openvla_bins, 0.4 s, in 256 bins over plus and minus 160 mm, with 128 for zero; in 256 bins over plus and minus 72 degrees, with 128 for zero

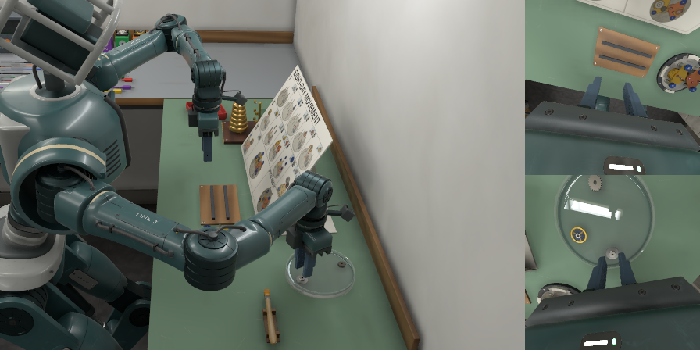R 90 201 1328, -6 83 55, 51 50 -70, 22. L -138 -59 1520, -5 84 54, 14 55 -83, 40. Base. Camera 935, 5 -84 -55

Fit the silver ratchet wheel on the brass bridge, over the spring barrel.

128 128 128 128 128 128 51 123 84 182 130 98 109 92 128 128 128
